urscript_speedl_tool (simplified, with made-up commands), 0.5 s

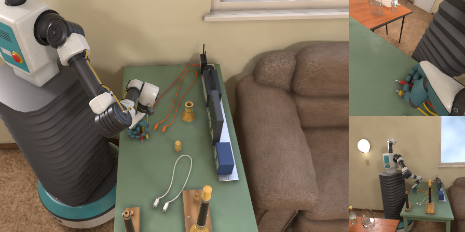R -137 1161 861, 26 94 -24, -95 20 -25, 0, tips 17 35 106, 19 55 108, 6 44 73, -10 40 65, -22 39 59. Base. Camera 1922, 1 76 65, 100 -1 0

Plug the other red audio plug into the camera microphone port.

speedl(in_tool([-0.001, 0.002, 0.003, 0.00, 0.00, 0.00]), a=5)
rq_move(255)
set_thumb([0.000, 0.005, 0.000])
set_index([0.000, -0.002, 0.000])
set_middle([0.000, 0.001, -0.008])
set_ring([0.000, 0.000, -0.008])
set_little([0.002, 0.002, -0.006])
set_base([0.000, 0.000, 0.000])
